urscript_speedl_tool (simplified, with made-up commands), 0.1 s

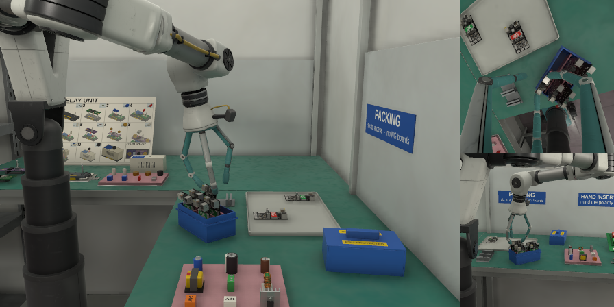R -40 265 923, 18 98 12, -80 22 -56, 53, tips 0 -33 199, 29 16 199, -29 16 199. Camera 1162, 0 20 98, 100 0 0

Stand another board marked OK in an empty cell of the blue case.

speedl(in_tool([-0.003, 0.025, 0.018, -0.15, 0.02, 0.00]), a=5)
rq_move(181)
set_thumb([0.000, 0.000, 0.000])
set_index([0.000, 0.000, 0.000])
set_middle([0.000, 0.000, 0.000])
